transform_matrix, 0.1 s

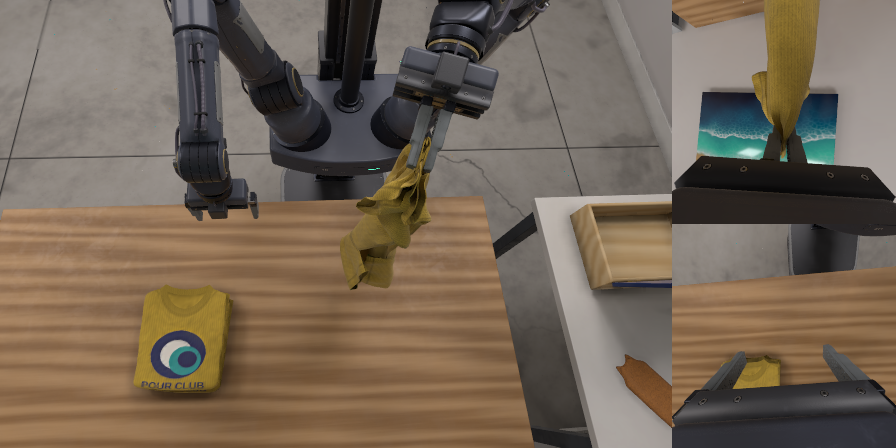R 381 -312 1040, 0 0 -100, 0 100 0, 110. L 505 -6 1464, 88 -33 -34, 35 94 0, 8. Base. Camera 750 -150 1892, -36 8 -93, 7 100 6
right matrix: -1.000 -0.002 0.000 0.381 -0.002 1.000 0.003 -0.312 0.000 0.003 -1.000 1.040; gripper: 0.110
left matrix: -0.321 0.348 0.881 0.505 0.124 0.938 -0.325 -0.006 -0.939 0.005 -0.344 1.464; gripper: 0.008
base: 0.000 0.000 0.000

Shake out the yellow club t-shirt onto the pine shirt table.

right matrix: -0.997 -0.043 0.058 0.383 -0.041 0.999 0.032 -0.311 -0.059 0.030 -0.998 1.046
left matrix: -0.313 0.386 0.868 0.503 0.135 0.923 -0.361 -0.007 -0.940 0.004 -0.341 1.458; gripper: 0.007
base: 0.000 0.000 -0.001
